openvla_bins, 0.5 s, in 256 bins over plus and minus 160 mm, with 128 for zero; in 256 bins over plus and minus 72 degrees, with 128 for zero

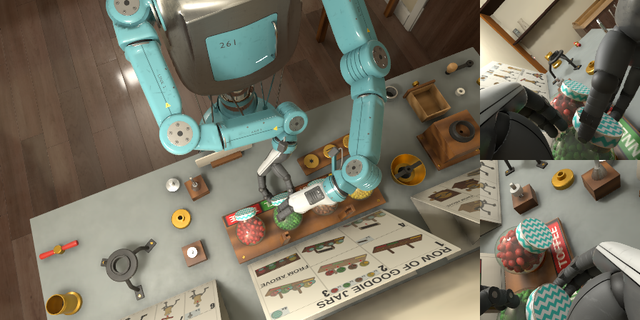R 110 100 949, 36 92 13, -75 20 63, 50, tips 15 13 124, 21 78 126, 4 78 125. L 139 133 922, -18 44 88, 90 -29 33, 46, tips 15 -17 125, 21 -77 125, 4 -80 126. Base. Camera 1853, -6 -35 -94

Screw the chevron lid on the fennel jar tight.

129 128 129 144 171 135 91 128 131 127 127 125 127 128 126 127 128 128 129 128 128 128 84 128 128 128 128 128 128 128 128 128 128 128 128
